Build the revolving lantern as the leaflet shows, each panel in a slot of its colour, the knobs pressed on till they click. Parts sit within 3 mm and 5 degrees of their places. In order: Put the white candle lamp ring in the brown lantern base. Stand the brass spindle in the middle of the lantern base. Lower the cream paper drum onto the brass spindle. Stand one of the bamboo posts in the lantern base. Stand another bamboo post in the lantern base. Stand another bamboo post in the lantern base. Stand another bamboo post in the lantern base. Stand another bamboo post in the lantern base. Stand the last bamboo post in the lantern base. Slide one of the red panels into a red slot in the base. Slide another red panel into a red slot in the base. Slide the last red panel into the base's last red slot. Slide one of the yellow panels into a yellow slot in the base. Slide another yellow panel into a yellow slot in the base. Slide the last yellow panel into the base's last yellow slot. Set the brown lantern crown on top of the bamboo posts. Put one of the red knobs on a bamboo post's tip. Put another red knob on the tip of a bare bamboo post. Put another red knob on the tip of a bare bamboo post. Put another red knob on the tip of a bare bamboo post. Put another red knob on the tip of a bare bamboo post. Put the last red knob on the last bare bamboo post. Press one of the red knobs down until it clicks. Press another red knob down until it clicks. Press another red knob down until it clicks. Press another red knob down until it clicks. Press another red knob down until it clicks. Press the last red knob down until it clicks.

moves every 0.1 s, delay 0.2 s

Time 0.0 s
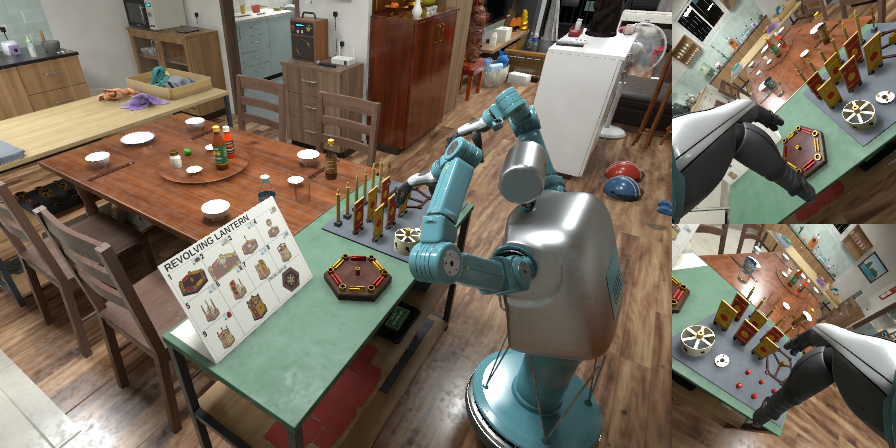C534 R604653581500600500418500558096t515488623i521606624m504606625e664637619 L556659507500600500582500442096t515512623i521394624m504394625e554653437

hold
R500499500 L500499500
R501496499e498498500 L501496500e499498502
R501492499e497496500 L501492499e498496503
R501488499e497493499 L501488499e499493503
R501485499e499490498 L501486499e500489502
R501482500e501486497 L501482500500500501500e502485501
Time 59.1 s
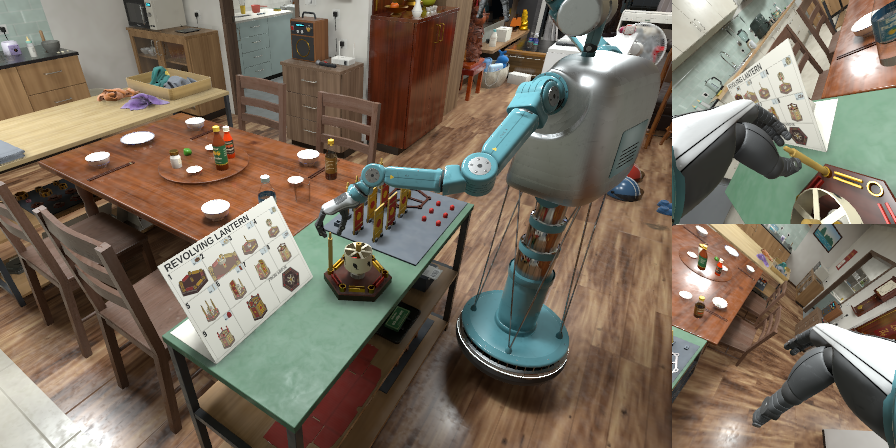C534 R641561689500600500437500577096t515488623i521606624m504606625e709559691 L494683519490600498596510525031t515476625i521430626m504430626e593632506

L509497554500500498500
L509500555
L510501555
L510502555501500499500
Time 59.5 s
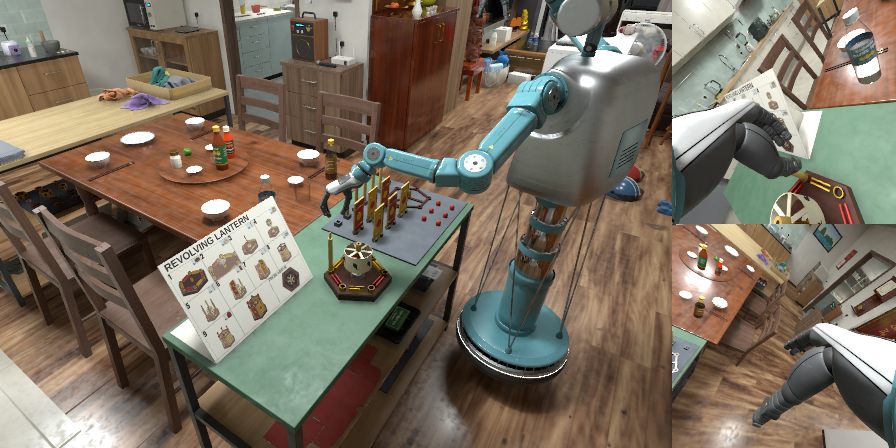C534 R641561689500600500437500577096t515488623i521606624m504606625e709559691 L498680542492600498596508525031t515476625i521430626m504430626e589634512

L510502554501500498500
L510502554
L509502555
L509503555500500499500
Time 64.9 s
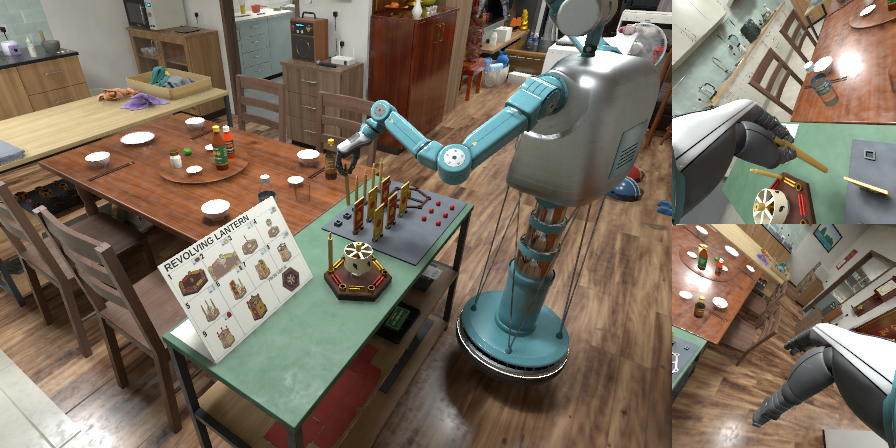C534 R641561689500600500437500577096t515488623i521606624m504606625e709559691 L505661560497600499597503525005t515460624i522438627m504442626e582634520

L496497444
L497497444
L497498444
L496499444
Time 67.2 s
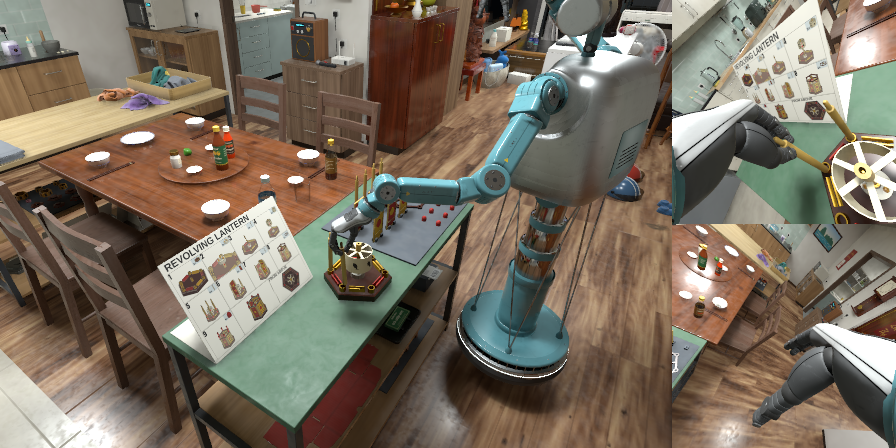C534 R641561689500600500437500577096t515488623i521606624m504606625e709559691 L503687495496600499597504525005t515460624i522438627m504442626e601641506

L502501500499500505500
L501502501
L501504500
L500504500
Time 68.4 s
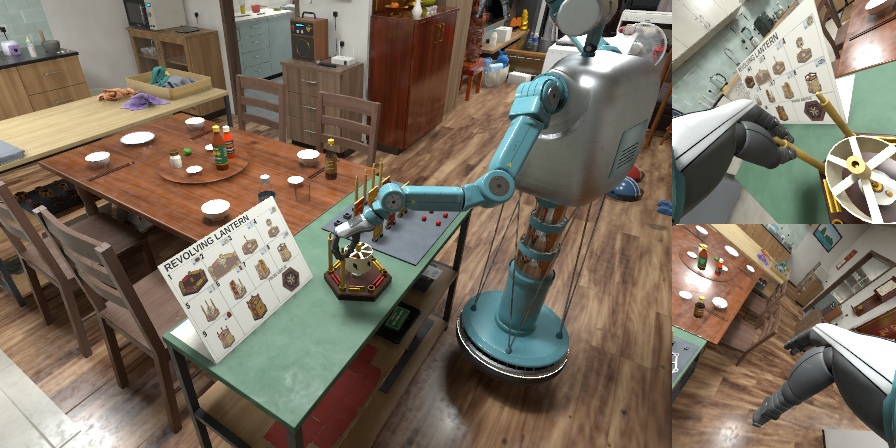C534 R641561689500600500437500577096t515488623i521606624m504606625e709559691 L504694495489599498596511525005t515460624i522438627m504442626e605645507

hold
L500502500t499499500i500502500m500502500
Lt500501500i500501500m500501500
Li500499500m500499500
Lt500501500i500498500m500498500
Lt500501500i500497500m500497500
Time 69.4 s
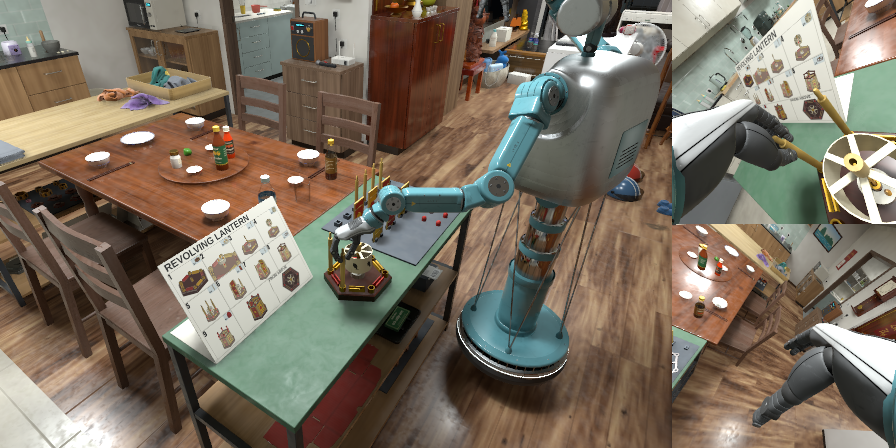C534 R641561689500600500437500577096t515488623i521606624m504606625e709559691 L504694495489599498596511525015t515465624i522434627m504436626e605645507

Li500498499
hold
hold
hold
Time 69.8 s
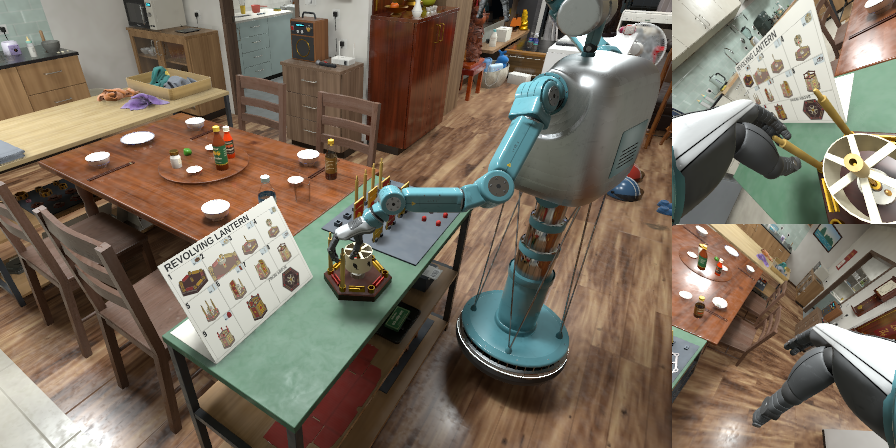C534 R641561689500600500437500577096t515488623i521606624m504606625e709559691 L504694495489599498596511525031t515476624i521429625m504430625e604645507

L500487500
L500474502
L502469511
L503471523
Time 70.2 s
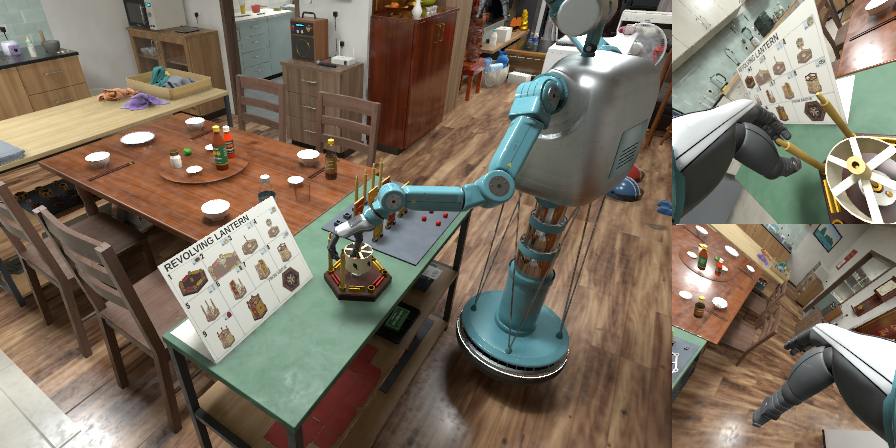C534 R641561689500600500437500577096t515488623i521606624m504606625e709559691 L503689496489599498596512525031t515476624i521429625m504429625e605644506

L505480537500501499500
L506490548500502499500
L507497553500503499500
L507499554500503498500
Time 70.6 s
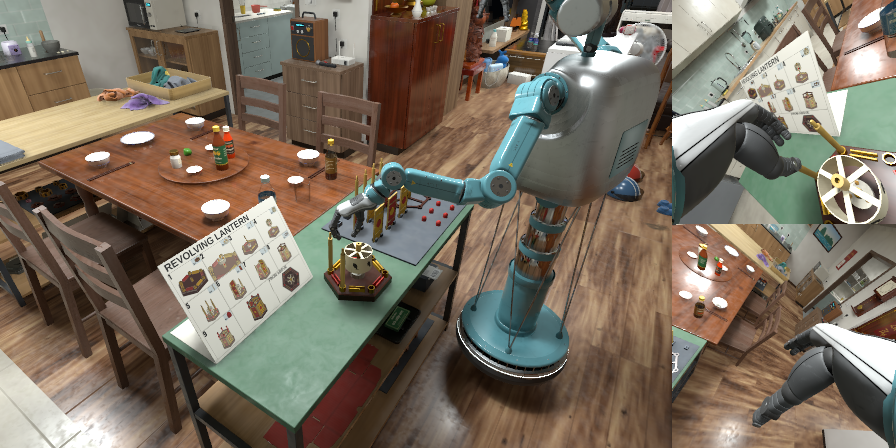C534 R641561689500600500437500577096t515488623i521606624m504606625e709559691 L505680510489599497597511524031t515476624i521429625m504429625e605645507

L507500554
L507501554501502499500
L507502554501503499500e491505516
L507502554501503499500
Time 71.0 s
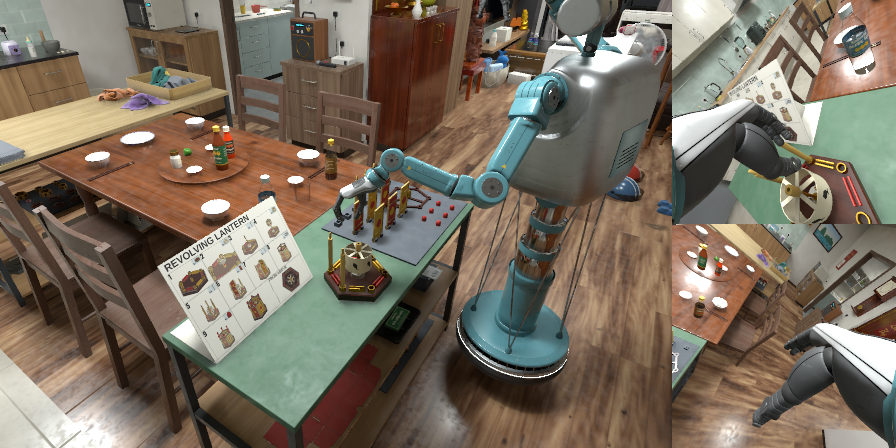C534 R641561689500600500437500577096t515488623i521606624m504606625e709559691 L508680533491600498597510521031t515476624i521429625m504429625e603649514

L506501554501502499500
L507501554500502498500
L507501554500502498500
L507501554501503499500
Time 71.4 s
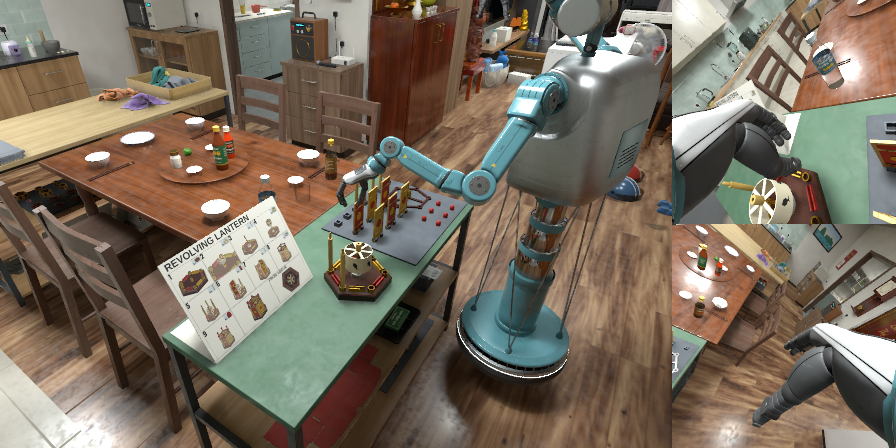C534 R641561689500600500437500577096t515488623i521606624m504606625e709559691 L510681557492600498598508517031t515476624i521429625m504429625e598651523

L507502554501503499500
L507502554
L506501554500502499500
L506501554500503499500
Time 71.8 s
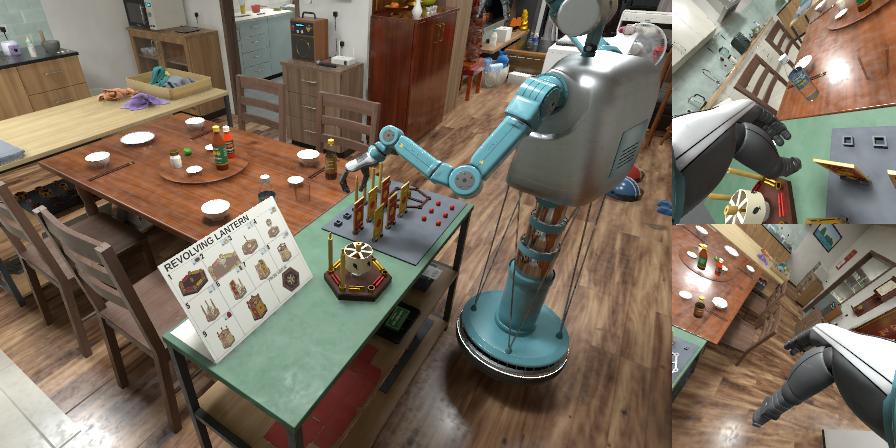C534 R641561689500600500437500577096t515488623i521606624m504606625e709559691 L513681583494600499599506514031t515476624i521429625m504429625e593654537

L507502553
L508504553501502499500
L507506552501502499500
L506508549500502499500
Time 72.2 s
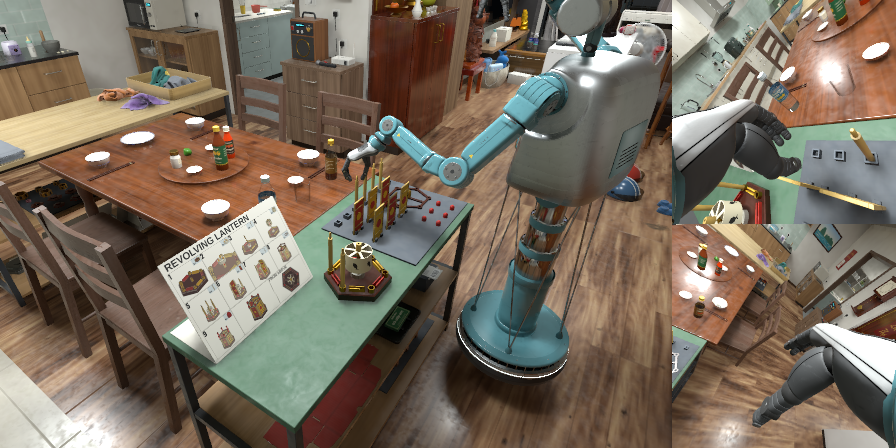C534 R641561689500600500437500577096t515488623i521606624m504606625e709559691 L515682603495600499599505511031t515476624i521429625m504429625e590654554

L504510536500502499500
L502511522
L501508510
hold
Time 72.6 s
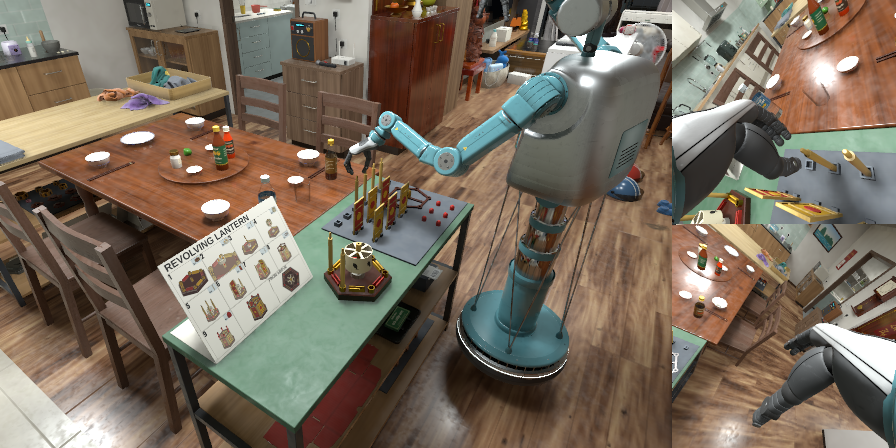C534 R641561689500600500437500577096t515488623i521606624m504606625e709559691 L516686619497600499600503509031t515476624i521429625m504429625e590652566

hold
hold
hold
L500508500t500498500
L500516500t501494499i500503500m500501500
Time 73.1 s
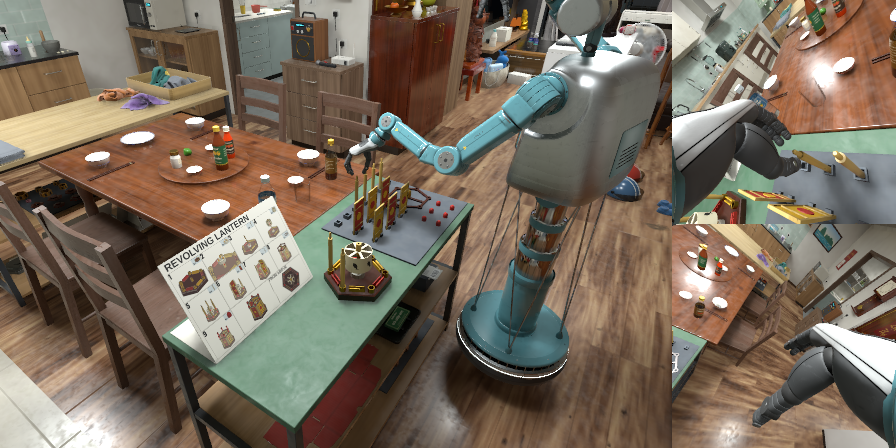C534 R641561689500600500437500577096t515488623i521606624m504606625e709559691 L516687620497600500600503509031t515476624i521429625m504429625e590652567

L500521500t500498500i500502500m500502500
L499520500t500498500i500501500m500501500
L500518500t500495499i500503499m500502499
L500514500t500501500i500501500m500500501
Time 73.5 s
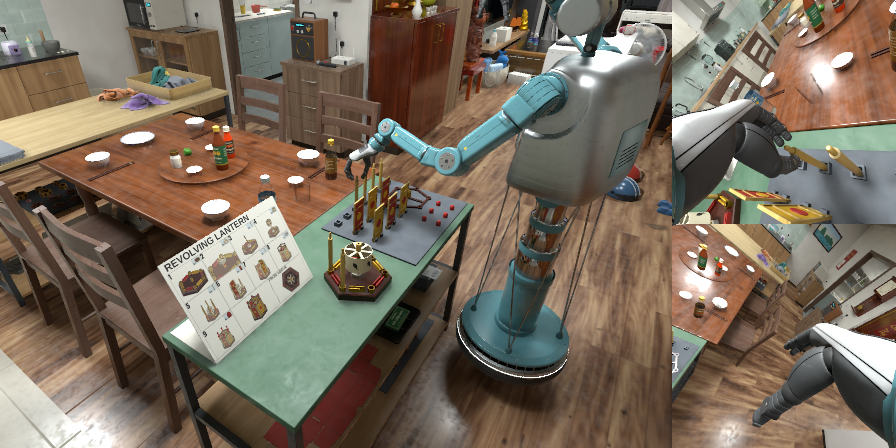C534 R641561689500600500437500577096t515488623i521606624m504606625e709559691 L516696620497600500600503509026t515472624i521431625m504431625e592653567

L500508500t500497500i500503500m500501500
L500503500t500503501i500500501
hold
Li500499500m500501500
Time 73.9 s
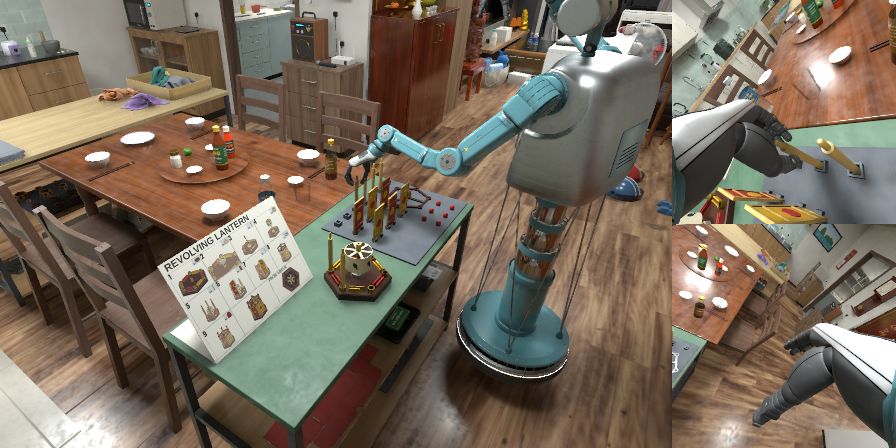C534 R641561689500600500437500577096t515488623i521606624m504606625e709559691 L516699620497600500600503509025t515472624i521433626m504432625e592653568

Lt500495500i500503500m500503500
Lt500496500i501503500
Lt500495500i501503500m500503500
Lt500495500i500503500m500503500
Lt500494500i500503500m500503501
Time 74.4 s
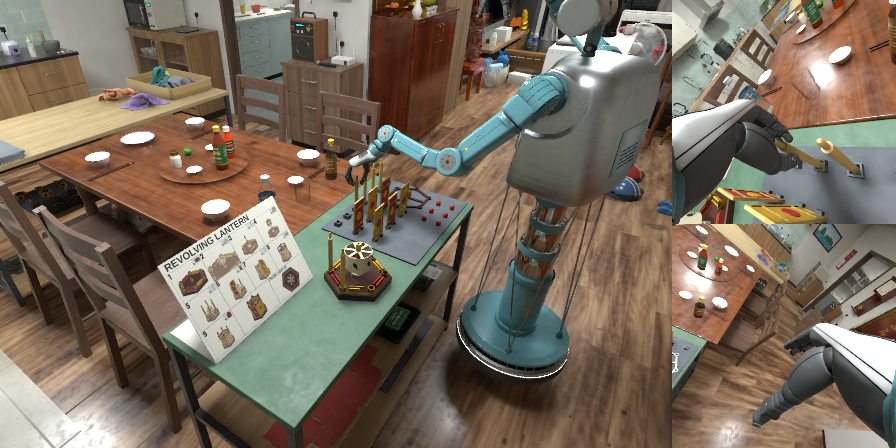C534 R641561689500600500437500577096t515488623i521606624m504606625e709559691 L516699620497600500600503509018t515468624i522436626m504435625e593653567

Lt501494499i500503500m500503500
Lt501493499i500503500m500503500
Lt501495499i500503500m500504500
Lt501494499i500503500
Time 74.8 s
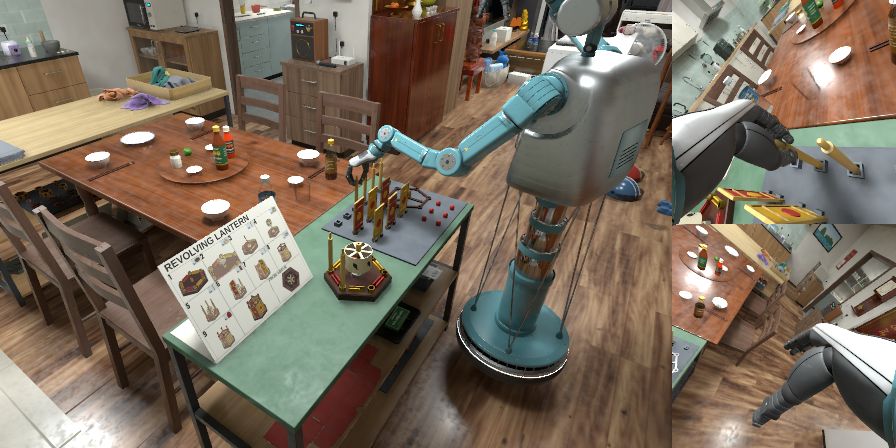C534 R641561689500600500437500577096t515488623i521606624m504606625e709559691 L516699620497600500600503509008t516462624i522439626m504438625e593653567

Lt500493498
Lt500492498i499503500m499504500
Lt499491497
Lt499491497i499504499m500504499
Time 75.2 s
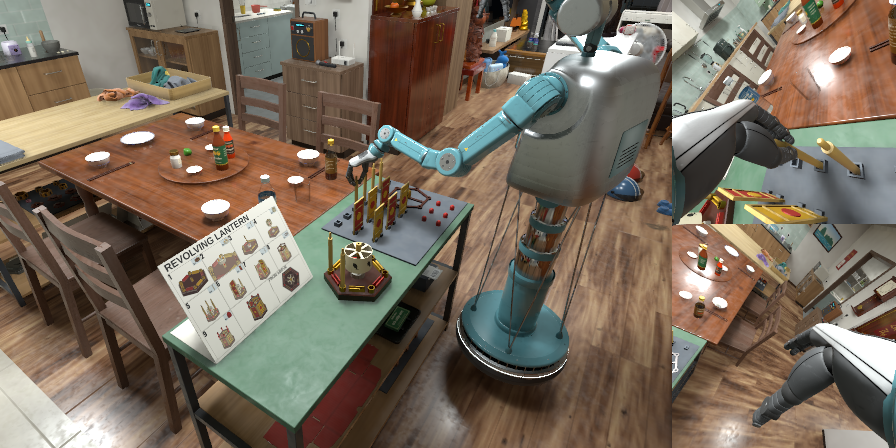C534 R641561689500600500437500577096t515488623i521606624m504606625e709559691 L516699620497600500600503509005t516460624i522440626m504439627e593653567

L500499500t498491497
L500490500
L498480498e494496494
L491475488
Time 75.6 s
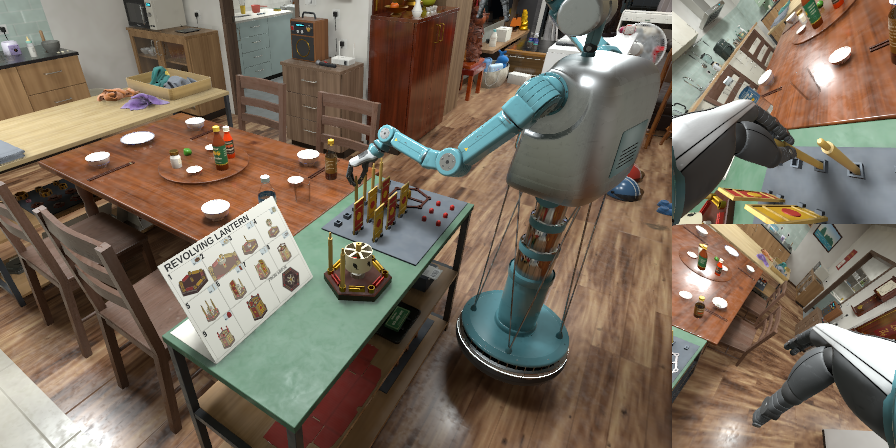C534 R641561689500600500437500577096t515488623i521606624m504606625e709559691 L516697620497600500600503509004t515459624i521440627m503439627e592653567

L482477475
L474484464
L470491458
L470495454
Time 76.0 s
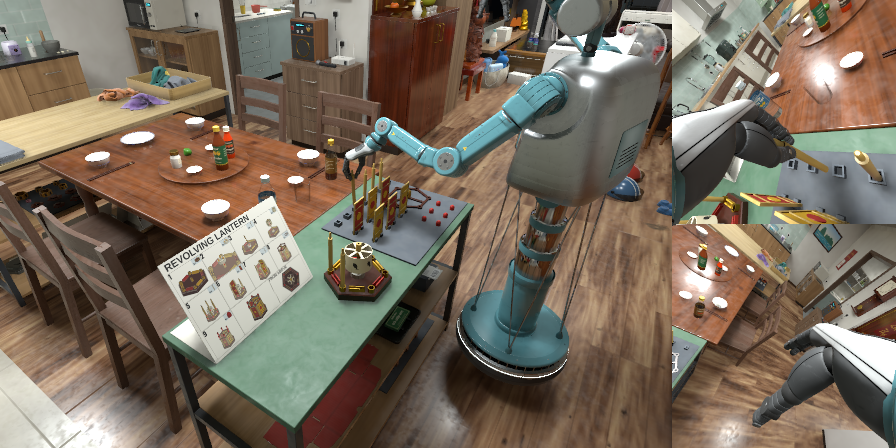C534 R641561689500600500437500577096t515488623i521606624m504606625e709559691 L510688610496600500600504509004t515459624i521440627m503439627e588651561

L472496452
L476496450
L481496448
L487497447
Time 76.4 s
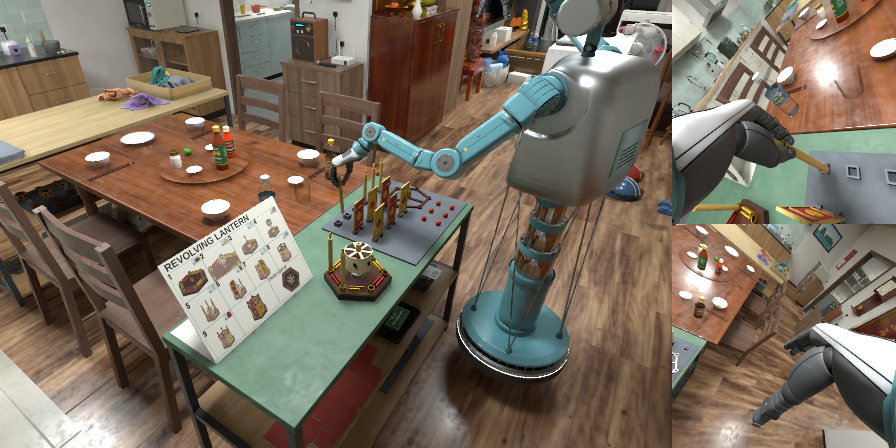C534 R641561689500600500437500577096t515488623i521606624m504606625e709559691 L499686590497600500600503509004t515459624i521440627m503439627e584647549

L493497446
L499496445
L504496445
L510497446
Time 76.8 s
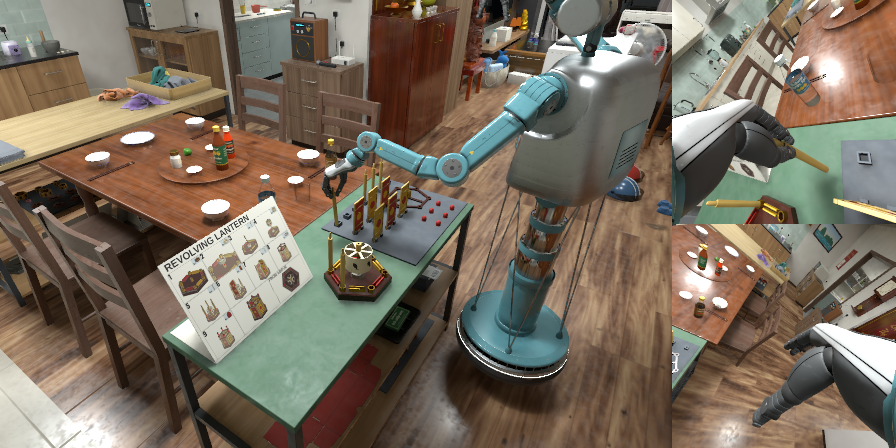C534 R641561689500600500437500577096t515488623i521606624m504606625e709559691 L496684563497600500600503509004t515459624i521440627m503439627e586646534

L514498447500500500500
L516500448
L516503452
L512509465e517499479
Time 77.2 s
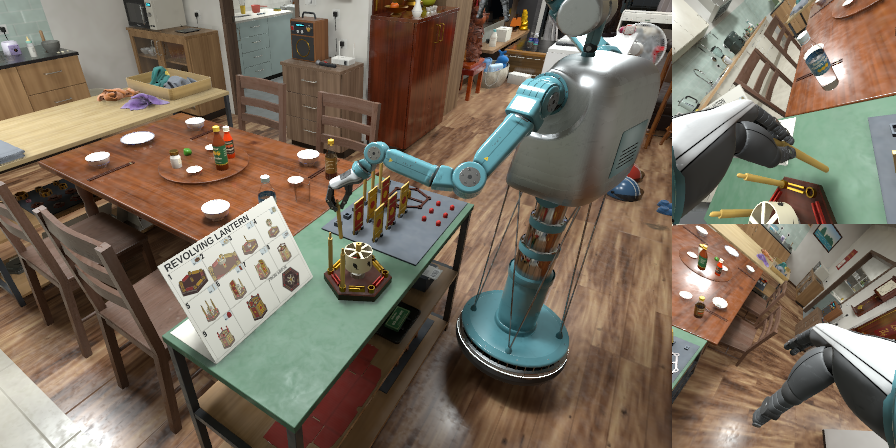C534 R641561689500600500437500577096t515488623i521606624m504606625e709559691 L501684544496600500600504508004t515459624i521440627m503439627e595646518

L507512480
L503509491
hold
hold
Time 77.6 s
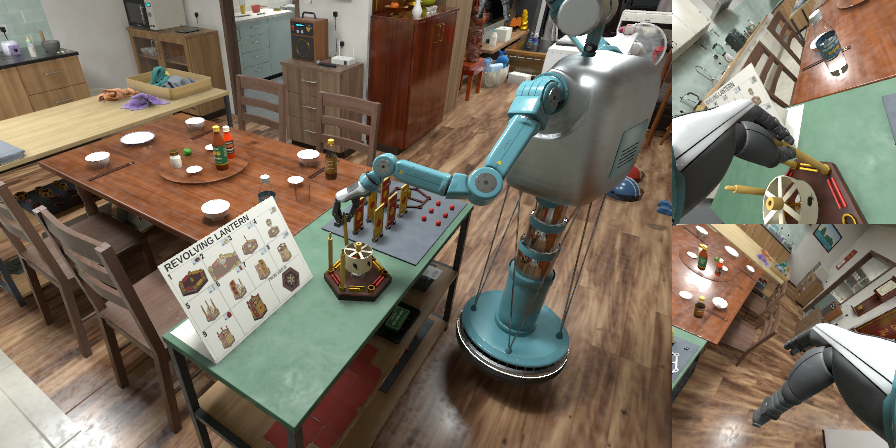C534 R641561689500600500437500577096t515488623i521606624m504606625e709559691 L505687533496600500600504508004t515459624i521440627m503439627e600646512

hold
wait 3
L501501501499500502500
L502502501498500505500
L503502501497500506500
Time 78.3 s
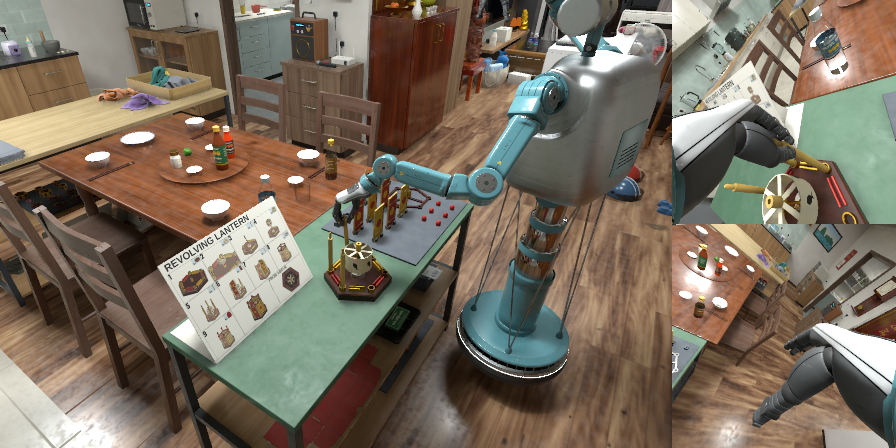C534 R641561689500600500437500577096t515488623i521606624m504606625e709559691 L505688534495600499599506508004t515459624i521440627m503439627e601646512

L503502501497500506500
L502503501
L500503501
L500504501
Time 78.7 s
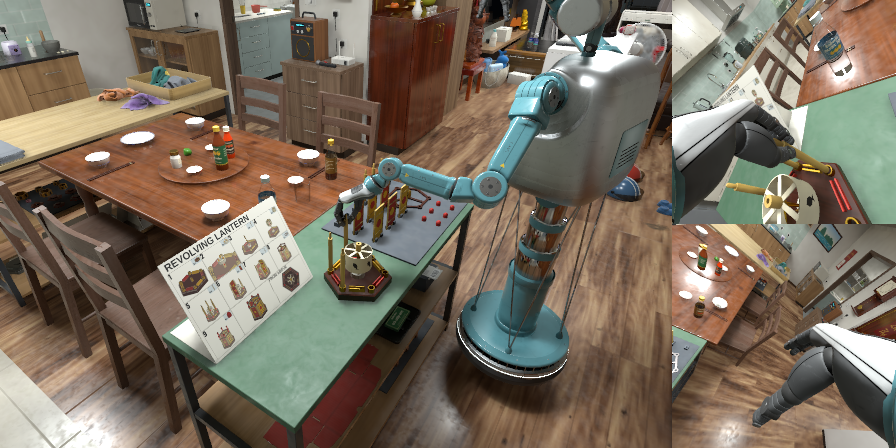C534 R641561689500600500437500577096t515488623i521606624m504606625e709559691 L506689534488599496599512508004t515459624i521440627m503439627e604649512

L500505500
L500506500
L500507500
L500509500
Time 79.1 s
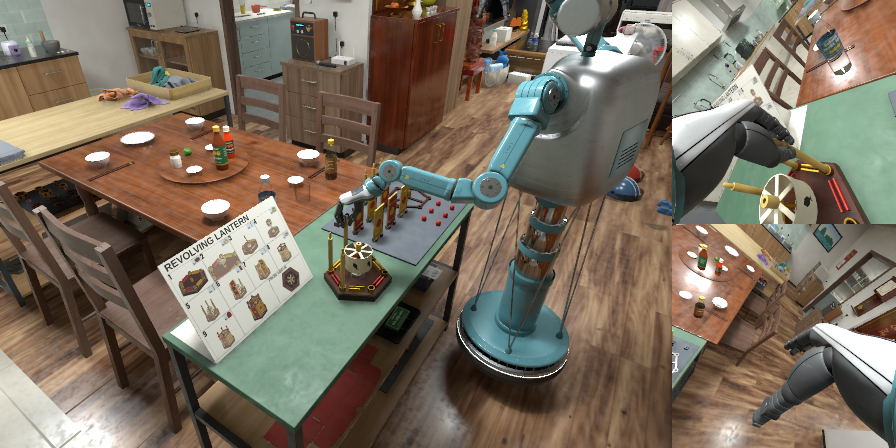C534 R641561689500600500437500577096t515488623i521606624m504606625e709559691 L506691534488599496599512508004t515459624i521440627m503439627e604649513

L500511500
L500507500
hold
hold
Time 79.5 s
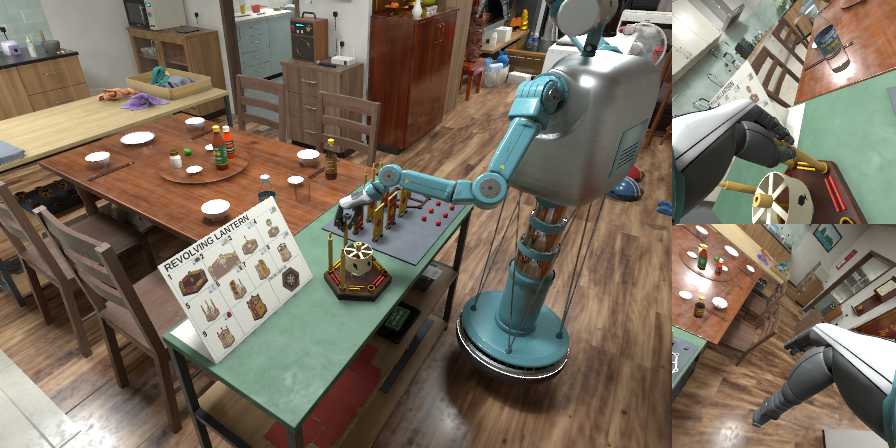C534 R641561689500600500437500577096t515488623i521606624m504606625e709559691 L506694534488599496599512508004t515458624i521440627m503439627e605650514

hold
Lt499500500i500502499m500502499
Lt501500500i500501500m500501500
Lt500501500i500499500m500499500
Lt500501500i500498500m500498500
L500500500t500502500i500497500m500497500
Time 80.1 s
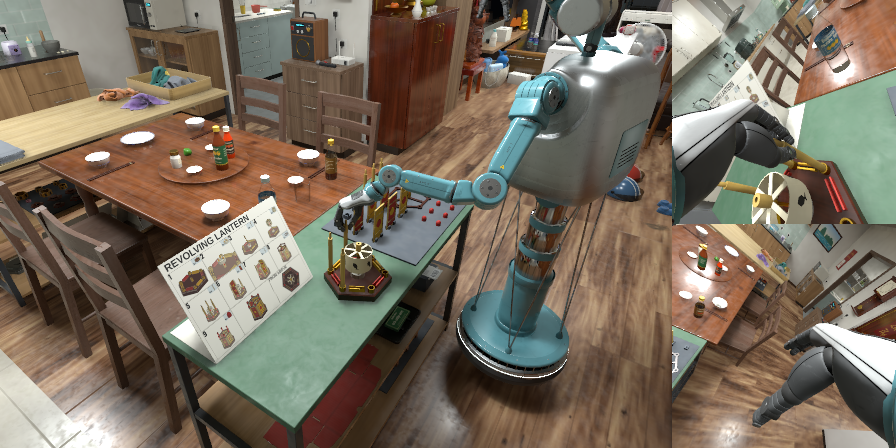C534 R641561689500600500437500577096t515488623i521606624m504606625e709559691 L506694534488599496599512508006t515460624i522440627m503438627e605650514

Lt500502500i500497500m500497500
Lt500510500i500494500m501494499
Lt500514500i500491499m501491498
Lt500513500i500494499m501495498
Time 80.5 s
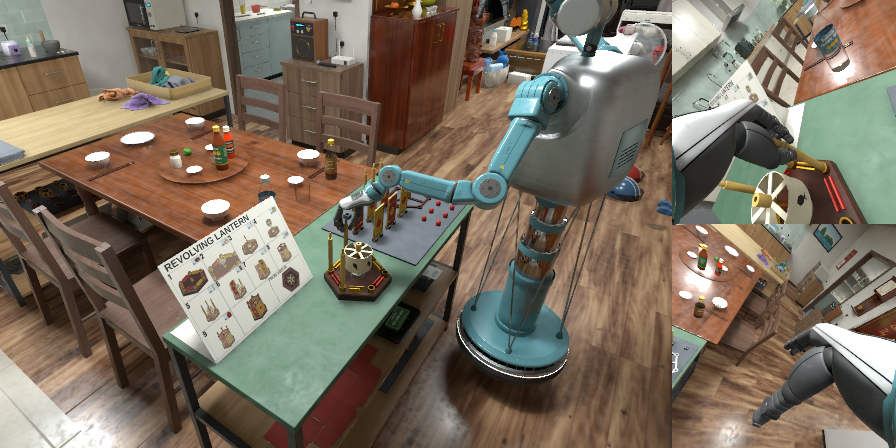C534 R641561689500600500437500577096t515488623i521606624m504606625e709559691 L506694534488599496599512508012t515462624i522436627m503435627e605650514

hold
Lm500501500
Lm500501500
hold
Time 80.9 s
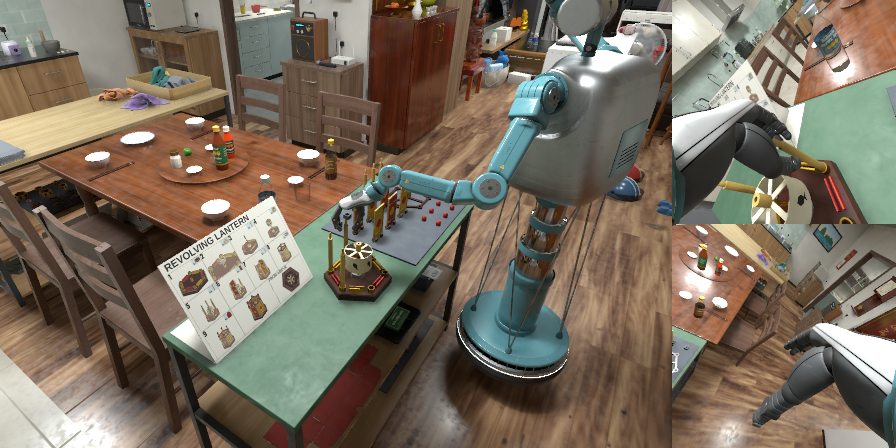C534 R641561689500600500437500577096t515488623i521606624m504606625e709559691 L506694534488599496599512508032t515476624i522430626m504429625e605650513

hold
L500487500
L500474501
L502469510
L505471522
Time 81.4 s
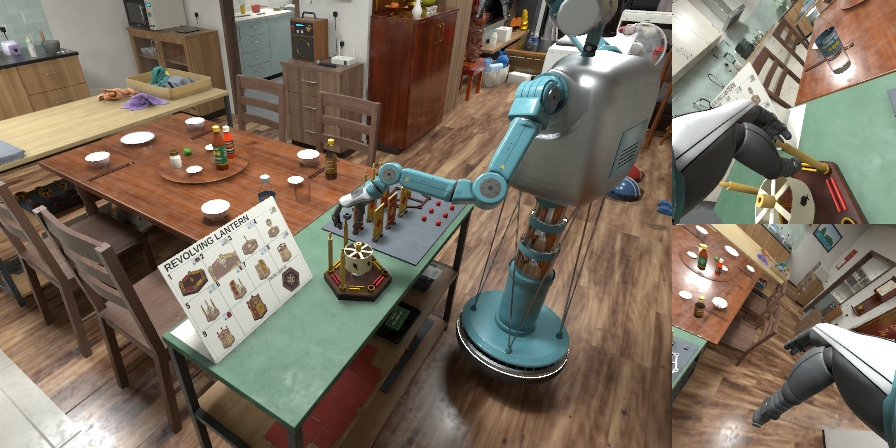C534 R641561689500600500437500577096t515488623i521606624m504606625e709559691 L506689534488599496599512508032t515477624i522429626m504429625e604649512

L508480537501500499500
L510490547501500498500
L512497553
L512499553500500498500e488506523
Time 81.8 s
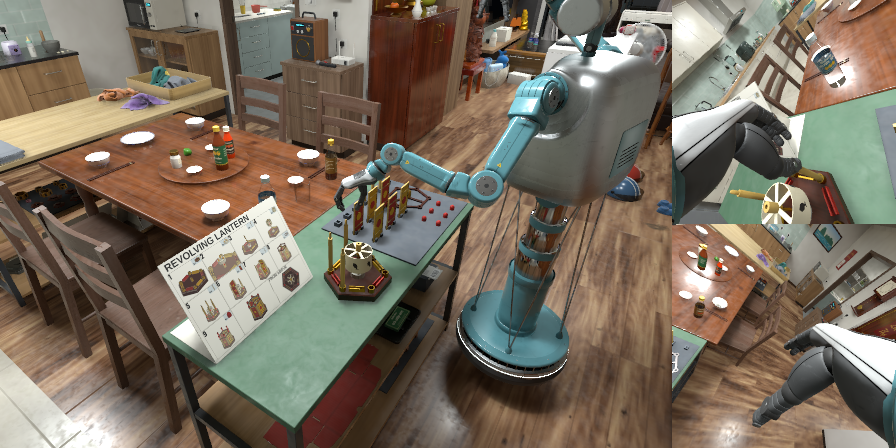C534 R641561689500600500437500577096t515488623i521606624m504606625e709559691 L509680551489599497599511508032t515477624i522429626m504429625e601649516

L512501553e488505525
L511502553501500499500
L511502553502501499500
L512502553501501498500
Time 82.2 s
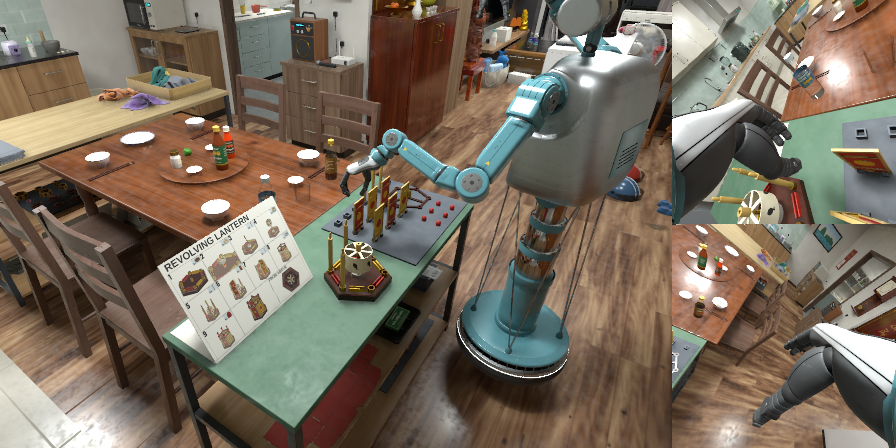C534 R641561689500600500437500577096t515488623i521606624m504606625e709559691 L514680574491600497599509509032t515477624i522429626m504429625e596652528

L512502553
L512502553501500499500
L512502553501500499500
L511502553501500498500
